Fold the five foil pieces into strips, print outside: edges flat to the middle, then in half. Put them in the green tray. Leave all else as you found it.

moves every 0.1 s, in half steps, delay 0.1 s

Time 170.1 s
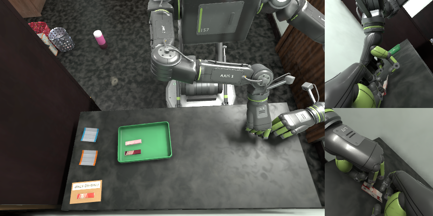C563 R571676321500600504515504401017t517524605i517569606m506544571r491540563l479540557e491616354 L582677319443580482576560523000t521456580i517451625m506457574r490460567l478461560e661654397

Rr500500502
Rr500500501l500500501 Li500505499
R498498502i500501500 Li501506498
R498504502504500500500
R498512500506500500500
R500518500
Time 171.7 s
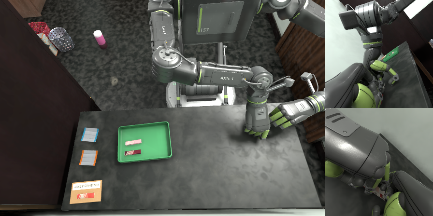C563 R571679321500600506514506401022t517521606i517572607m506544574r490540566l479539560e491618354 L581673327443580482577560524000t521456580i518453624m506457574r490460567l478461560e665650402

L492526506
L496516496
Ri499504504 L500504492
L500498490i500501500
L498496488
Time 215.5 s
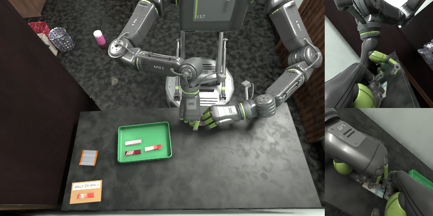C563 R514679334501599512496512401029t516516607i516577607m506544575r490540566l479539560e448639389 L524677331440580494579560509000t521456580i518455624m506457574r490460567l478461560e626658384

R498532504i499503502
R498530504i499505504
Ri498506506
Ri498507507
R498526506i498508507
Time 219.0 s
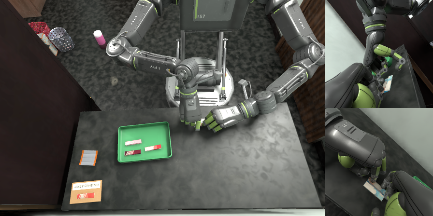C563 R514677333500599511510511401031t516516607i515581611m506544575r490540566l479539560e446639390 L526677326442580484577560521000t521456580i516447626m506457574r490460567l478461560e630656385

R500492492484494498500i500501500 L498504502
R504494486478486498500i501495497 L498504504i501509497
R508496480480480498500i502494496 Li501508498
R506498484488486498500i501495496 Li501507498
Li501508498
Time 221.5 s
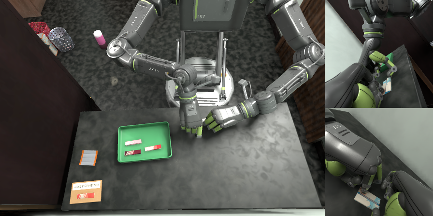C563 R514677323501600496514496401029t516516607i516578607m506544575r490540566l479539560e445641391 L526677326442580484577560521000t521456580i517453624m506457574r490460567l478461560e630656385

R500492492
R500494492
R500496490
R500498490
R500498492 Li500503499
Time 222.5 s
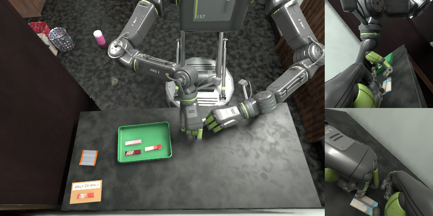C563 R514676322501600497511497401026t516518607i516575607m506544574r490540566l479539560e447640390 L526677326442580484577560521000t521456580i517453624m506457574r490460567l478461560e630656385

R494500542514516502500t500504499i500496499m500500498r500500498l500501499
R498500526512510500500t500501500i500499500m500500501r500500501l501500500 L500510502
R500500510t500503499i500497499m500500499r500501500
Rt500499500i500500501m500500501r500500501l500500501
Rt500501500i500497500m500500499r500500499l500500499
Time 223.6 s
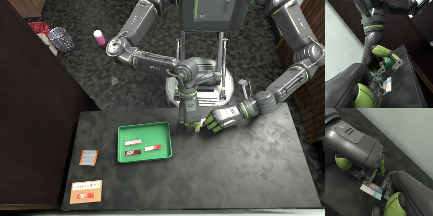C563 R513677331499600510512510401027t516518606i516576608m506544574r490540566l479539560e446638390 L526677326442580484577560521000t521456580i518454624m506457574r490460567l478461560e630655385

R500512502
R500518502
R500518502 L500508502i500499500
R500514502 L500500502
R500512504502500500500 L498490502i500498500
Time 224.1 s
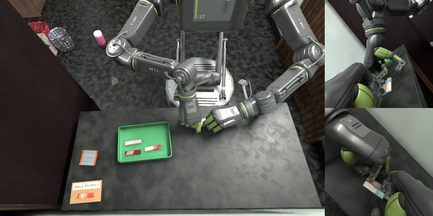C563 R513679331498599512518512402029t516517607i516576606m506544574r490540566l479539560e445639390 L526677326442580484577560521000t521456580i517454624m506457574r490460567l478461560e630655385

Ri499502502 L496488498500492500500
Ri499503502 L496490496500484500500
Ri499503503 L498498498500486500500i500499500
Ri499504503 L498506500
L502514502
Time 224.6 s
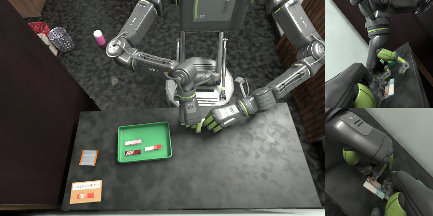C563 R513679331498599511518511402028t516517607i516576606m506544574r490540566l479539560e445640391 L525675325444580480576560527000t521456580i518455624m506457574r490460567l478461560e631651384

Ri499504504 L504518502i500499500
L504516502
Ri499504504 L502516502i499499500
R500508502 L500514502
R500502502i499505503 L500510500
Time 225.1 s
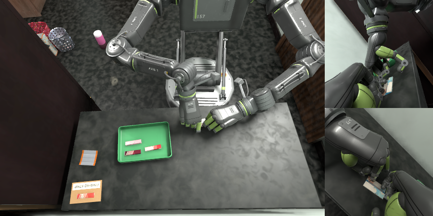C563 R513679331498599511518511402029t516517607i516576607m506544574r490540566l479539560e445640391 L525677326443580479575560528000t521456580i518453624m506457574r490460567l478461560e631653385

R500496502i499505503 L500510500i500499500
R500488500
R502488492494494498500
R506494486484488496500i500500499
R506498484478486496500i501497498
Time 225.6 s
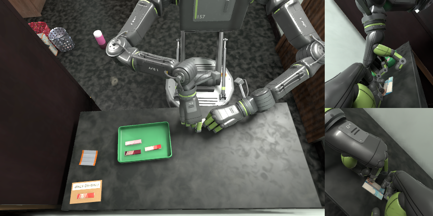C563 R514677331498599510520510403031t516517607i515581610m506544574r490540566l479539560e445639391 L525677326443580479575560528000t521456580i518453624m506457574r490460567l478461560e631653384

R506498482478486494500 Li499498500
R504504488486490496500i500498499
R502510492i500499499
R500510494
R502508496
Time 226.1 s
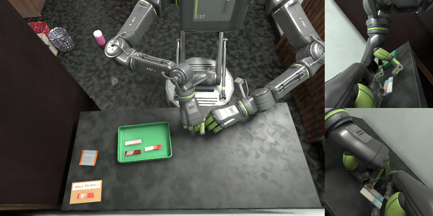C563 R515678326501600496529496405029t516517607i516578608m506544574r490540566l479539560e443642393 L525677326443580479575560528000t521456580i517453624m506457574r490460567l478461560e631653384

R502506498 Li499497501
hold
Li499496501
hold
hold
R498502500500498500500 Li499496501
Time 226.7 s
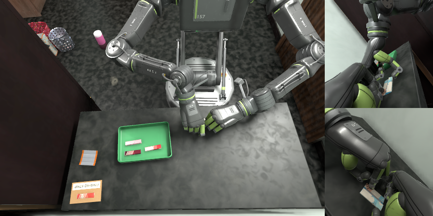C563 R515679325501600496529496405029t516517607i516578607m506544574r490540566l479539560e444642392 L525677326443580479575560528000t521456580i517452624m506457574r490460567l478461560e631653385

R498500498500496500500 L500512500
R498500496
R498500494
R500500496
R500500496 Li499496501
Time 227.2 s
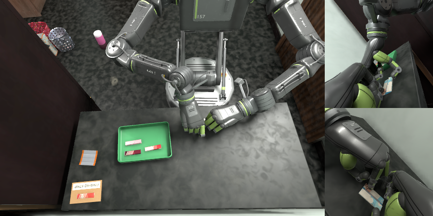C563 R515679324501600496531496405029t516517607i516578607m506544574r490540566l479539560e444642392 L525677326443580479575560528000t521456580i517452625m506457574r490460567l478461560e631653385

R500500496
R500500496 Li499495501
R500500496
hold
Li499495501
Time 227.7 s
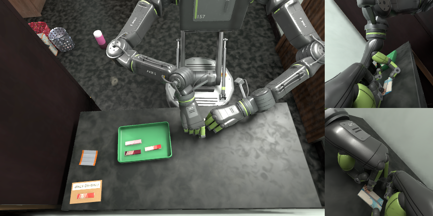C563 R515679323501600496531496405030t516516607i516578607m506544574r490540566l479539560e444642392 L526677326443580479575560528000t521456580i517451625m506457574r490460567l478461560e631653385

Li499494501
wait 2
R500500498 L498512502
R500496498 Li499494501
R502494498 L498512500i499494501
R502490498 Li499494501
R500490498 Li499495501
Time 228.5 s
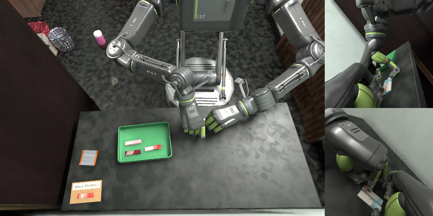C563 R515679323501600496531496405030t516516607i516578607m506544574r490540566l479539560e445642392 L526677326443580479575560528000t521456580i517449625m506457574r490460567l478461560e631653385

R500490498
R500488498
R502490496e502488496
R502492494
R502494492 Li499500500
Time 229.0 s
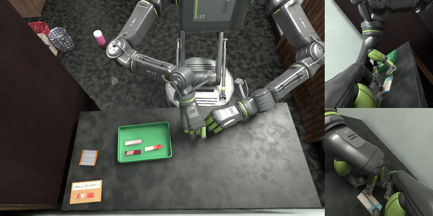C563 R515677322501600496531496405029t516516607i516578607m506544574r490540566l479539560e445640391 L525677325443580479575560528000t521456580i516446626m506457574r490460567l478461560e631654385

R502496490
R502498490 Li500501499
R502500492 Li501506498
hold
Rt500503500i500496500 Li500503499
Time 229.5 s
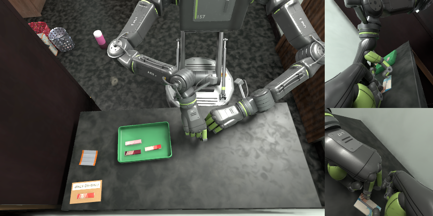C563 R516676319501600496531496405029t516516607i516578607m506544574r490540566l479539560e447639390 L525677325443580479575560528000t521456580i516446626m506457574r490460567l478461560e631654385

R494498518502506500500t500502500i500498500r500500499l500500499 L500508504i500502499
R490498536504512500500i500497500r499500500 L500506504
R488498544510516502500t500501500r500500499
R488500540514516504500t501504499i501496499m500500498r500500498l501500499
R492500526510510504500t501500500i500499500m500500501r501500500l501500500
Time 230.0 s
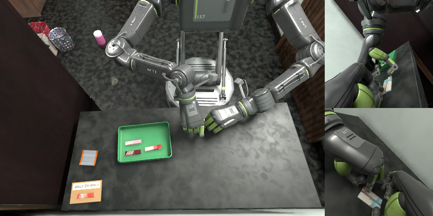C563 R514677325501600500524500403026t516519607i516574607m506544574r490540566l478539559e445640391 L525677325443580479575560528000t521456580i517449625m506457574r490460567l478461560e631653385

Rt500502499i500497499m500500499r500500499
Rt500499500i500499500m500500501r500500501l500500501
Rt500502500i500497500m500500499r499500500l500500499
Rt500499501i499502501m500500501r500500501l500500501 Li500502499
R502496510t500499500 L500506514500504498500
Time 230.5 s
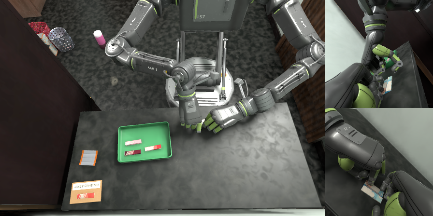C563 R513677328499600504519504402021t516521606i517571607m506544574r490540565l479539559e444639391 L525677325443580479575560528000t521456580i517449625m506457574r490460567l478461560e631653384

R504492522496502498500t500498500i500504500l500500501 L502506526500508498500
R502494532496504498500i500502500 L502508534500512498500
R502498538496506500500t500498500i500502500 L502508540502514498500e510508510
R502500538496506500500 L502508542502514498500e510508510
R502500538496506500500t500498500i500502500 L502508542500514498500i500500499e510508510
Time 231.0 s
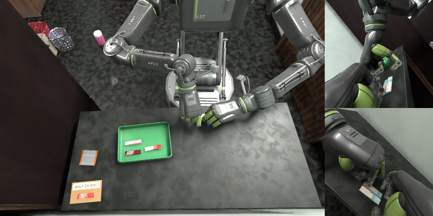C563 R514676335500600501516501401026t516519606i517575608m506544574r490540566l479539560e442640393 L526677332442580484577560521000t521456580i517450625m506457574r490460567l478461560e633654386

R502502540496506500500 L500508542500514500500e508510510
R504502540496506498500t500498500i500502500 L500508542502514500500i500499500
R502504530496504498500 L500508536502512498500
R500506520496500500500 L500508528502510498500
R500506512 L500508518
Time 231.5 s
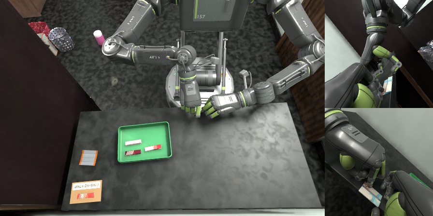C563 R515677344501600497512497401029t517517607i516577608m506544574r490540566l479539560e440642395 L526677341441580490579560513000t521456580i517450625m506457574r490460567l478461560e636656388

hold
Li500499500
hold
Li499498500
hold
R504504498500504500500 L500510502
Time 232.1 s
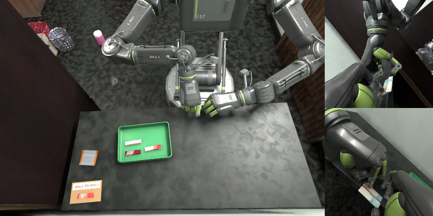C563 R515678345500600496512496401029t516516607i516577608m506544574r490540566l479539560e439642396 L526677343440580491579560512000t521456580i517450625m506457574r490460567l478461560e636656389

R506510496500508500500 L502512502
R504510494500508500500
R500504492 L500512502500500498500
R500500492
R500500492 L500510502
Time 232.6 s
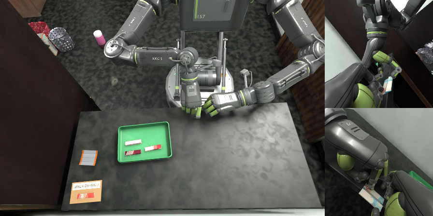C563 R516680343500600496507496400029t516516607i516577608m506544574r490540566l479539560e441644395 L526677343440580491579560512000t521456580i517449625m506457574r490460567l478461560e636656389

R500498494
R500496496
R500494498t499501500
R500492498
R500490498
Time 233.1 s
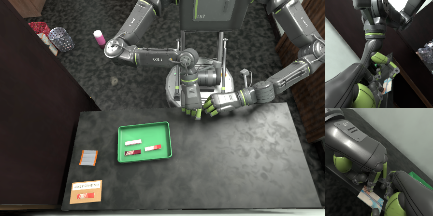C563 R516679342500600496508496400030t516516607i516577608m506544574r490540566l479539560e442643394 L526677343440580491579560512000t521456580i517449625m506457574r490460567l478461560e636656389

R498490498
Rt500501499
R498496500
hold
R500498500t499501499
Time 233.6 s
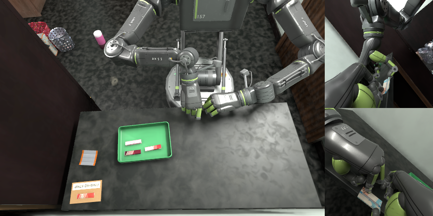C563 R516678342500600496508496400030t516516607i516577608m506544574r490540566l479539560e442643394 L526677343440580491579560512000t521456580i517449625m506457574r490460567l478461560e636656389

hold
hold
Li500500499
hold
hold
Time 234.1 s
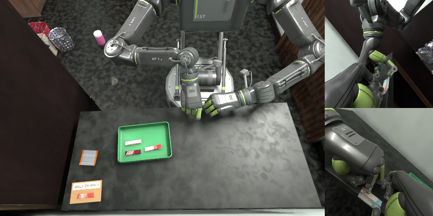C563 R516678342500600496508496400029t516517607i516577608m506544574r490540566l479539560e442643394 L526677343440580491579560512000t521456580i517449625m506457574r490460567l478461560e636656389

hold
R498496498e496492500
R498494496
R498492492 Li500501499
R500494490
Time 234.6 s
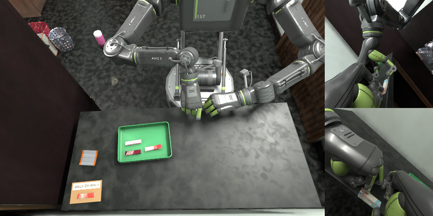C563 R515677341500600496507496400029t516517606i516577608m506544574r490540566l479539560e442641394 L526677343440580491579560512000t521456580i517449625m506457574r490460567l478461560e636656389

R500496490t500499500
R500498490
R500500490
R500498490
hold
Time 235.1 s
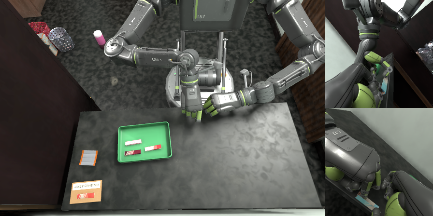C563 R515676338500600496508496400029t516517607i516577608m506544574r490540566l479539560e442641393 L526677343440580491579560512000t521456580i517449625m506457574r490460567l478461560e636656389

R498498502i500496500
R498498520500506500500t500503500i500497500m500500499l500500499
R498498538504514500500t500505499i500496499m500500497r500500497l501500497 L498508502
R498500546510516500500t501508498i501495498
R498502542516514500500t501507498i501494498m500500497r500500497l501501497
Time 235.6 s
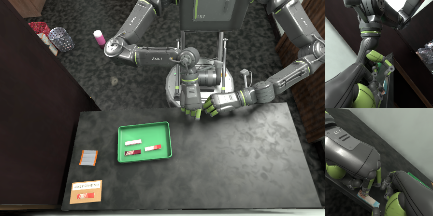C563 R515676341500600497503497400026t516518607i516574607m506544573r490540565l479539559e442641393 L526677343440580491579560512000t521456580i517450625m506457574r490460567l478461560e636656389

R498500526512508500500t500499501i500500501m500500502r500500502l500500502
Rt500499501i500499501m500500501r500500502l500500502
Rt500497501i499503501m500500503
Rr500500501l500500501
R500498498 L500508502i500499500
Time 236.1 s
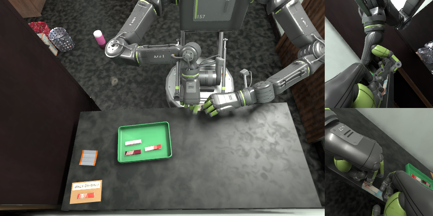C563 R515677347500600505496505400020t516522606i517571607m506544573r490540565l479539559e443642393 L526677343440580491579560512000t521456580i517450625m506457574r490460567l478461560e636656389

R500494488500498500500 L500508490
R502492474500496500500 L500508478
R500494464500496500500 L502508466
R500498460498496500500 L502506462
R500502464498496500500e506492494 L502506466i499498500
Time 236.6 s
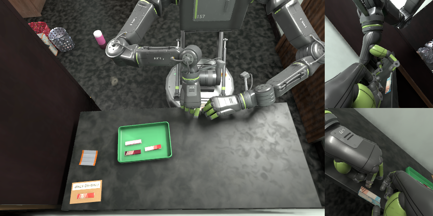C563 R515676342500600505498505400022t517521606i517573607m506544574r490540566l479539559e444641392 L526677339441580491579560512000t521456580i517451625m506457574r490460567l478461560e633657388

R500504474500496500500 L500506474
R498504488 L500506486i499497500
hold
hold
hold
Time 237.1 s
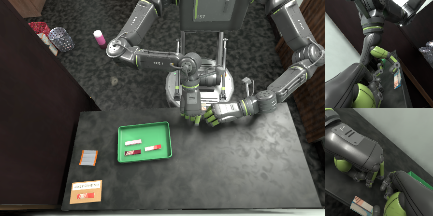C563 R515677336500600505501505400022t517521606i517573607m506544574r490540566l479539559e445640391 L526677333441580491579560512000t521456580i517451625m506457574r490460567l478461560e630658386

R500490502 L500494500
R500484502498500500500 L500480500i499496501
R502484508490500500500 L500476506500498500500
R500488514482500500500 L502480516i500499500
R500490516480498500500 L504482520500496500500i500501500
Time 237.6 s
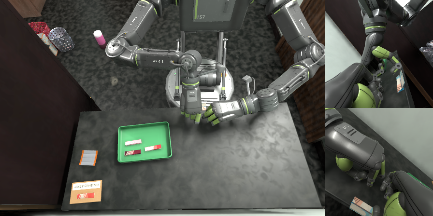C563 R515674337500600500501500400022t517521606i517573607m506544574r490540566l479539559e445639391 L526674333441580491579560513000t521456580i517450625m506457574r490460567l478461560e631656385

R500492516482498500500 L504484524500494500500i500501500e524480506
R500496526488500500500 L502490548e532478510
R498500536 L500496572
R498502536 L500500576
R500506528 L498502564
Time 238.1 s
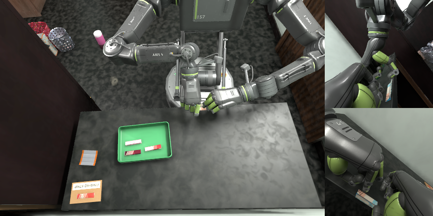C563 R515674343500599489501489401022t517521606i517573607m506544574r490540566l479539559e441641394 L527672346441580489579560515000t521456580i517453624m506457574r490460567l478461560e639651388

R500514516 L496510538
R500520506 L496516518
R500520498 L496520506
R500514496 L496516498
R500506492 L496508492
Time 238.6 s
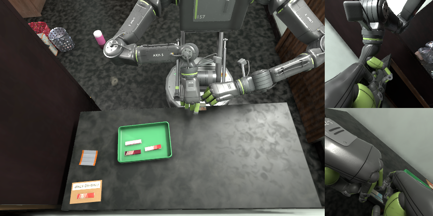C563 R515678345500599489501489401022t517521606i517573607m506544574r490540566l479539559e441644395 L526676353441580490579560515000t521456580i517453624m506457574r490460567l478461560e642651391

R500500486 L498500488
R500498480 L500498482
R500498478 L500498478
R500498476 L500498476
R500496474e506492494 L500498476
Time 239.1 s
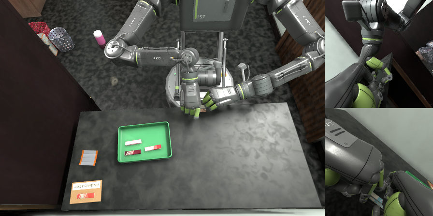C563 R515679340500599489501489401022t517521606i517573607m506544574r490540566l479539559e442644394 L526676348441580490579560515000t521456580i517453624m506457574r490460567l478461560e639654390

R502496474e504492494 L500498474
R500498476e506494494 L500498476
R500500480 L500498478
R500498484 L500498484
R502496492 L500498492
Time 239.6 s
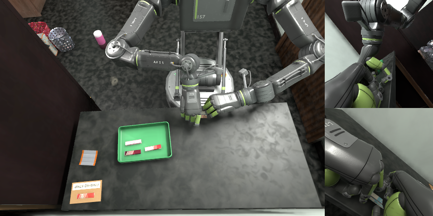C563 R515679333500599489501489401022t517521606i517573607m506544574r490540566l479539559e444642392 L526676341441580490579560515000t521456580i517453624m506457574r490460567l478461560e636656388

Li500499500
R500492508 L500498504
R498488516 L500498508i500498501
R498488516508500500500 L500500508
R500492514516500500500
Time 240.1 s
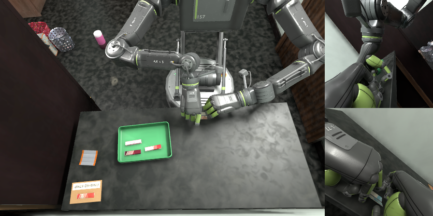C563 R515677335500599490501490401022t517521606i517573607m506544574r490540566l479539559e443642393 L526676341441580490579560515000t521456580i518453624m506457574r490460567l478461560e636656388

R500496512520500500500 L500500504i499498501
R500496510520500500500
R500496508512500500500
hold
hold
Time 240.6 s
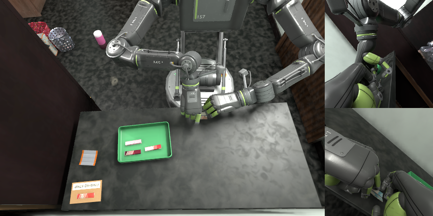C563 R515677338500600504501504400022t517521606i517573607m506544574r490540566l479539559e445640391 L526677341441580490579560515000t521456580i517451625m506457574r490460567l478461560e636656389

Li500501500
hold
hold
R496506502504504500500
R496514500506506500500 Li500501500
R498520500
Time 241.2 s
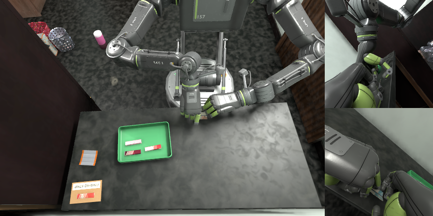C563 R515678338500600507499507400022t517521606i517573607m506544574r490540566l479539559e445641391 L526677342441580490579560515000t521456580i517451625m506457574r490460567l478461560e636656389

R500520502
Ri500501501 L500500502498504500500
R500510504i499502503 L498500500498506500500e494500496
L498498494i500501500
Ri499502504 L500496490i500502499
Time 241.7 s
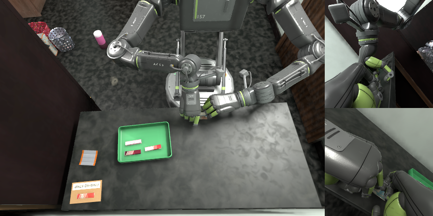C563 R514680337501600506498506400022t517521606i517571605m506544574r490540566l479539559e445642391 L526677341441580490579560512000t521456580i517452625m506457574r490460567l478461560e635656388

Ri499503504 L500494488
L500490488
Ri499504504 L500488490
L502486492
Ri499505505 L504488488500500500500
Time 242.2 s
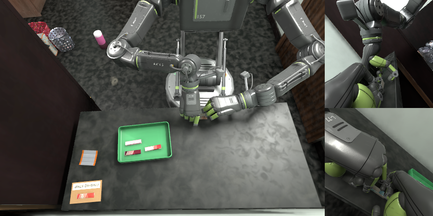C563 R514680337501600505498505400022t517521606i517571606m506544574r490540566l479539559e445642391 L526675338441580491579560512000t521457580i518455623m506457574r490460567l478461560e634655387

L502492486
Ri499506504 L500496486i499497501
Ri499506504 L500498488
L500500492
Ri499507505 L498502494i500498501
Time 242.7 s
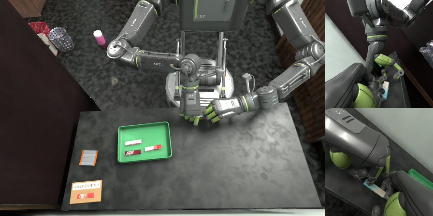C563 R515679337501600505498505400022t517521606i517571607m506544574r490540566l479539559e445642391 L526674335441580491579560512000t521456580i518454624m506457574r490460567l478461560e632655386

R500508504
R500502504i498508505 L498502500i500497501
R500500502 L498504500
R498500500 Li499498501
R498498496 L498504500
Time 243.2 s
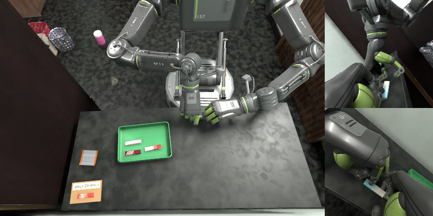C563 R515679338501600506499506400023t517521606i516574609m506544574r490540566l479539559e445641391 L526674334441580490579560512000t521456580i518452624m506457574r490460567l478461560e631656386

R498498494i499505501
R498496492 L498502502
R500494490i500502500 L498502502
R500490490i500500499 L500502500
R500488492i501496498 L500502498
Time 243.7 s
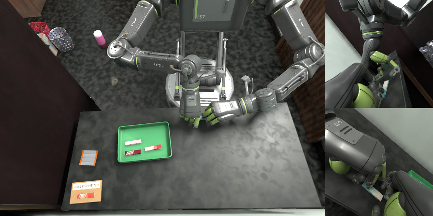C563 R514678335500600507499507400026t517521606i515578610m506544574r490540566l479539559e446641390 L525676334441580491579560512000t521456580i517453624m506457574r490460567l478461560e631656386

R500488500502500500500i501495498 L500502500
R500488508i501496498 L500502502
R500494512
R500498512
R500500508 L500502500
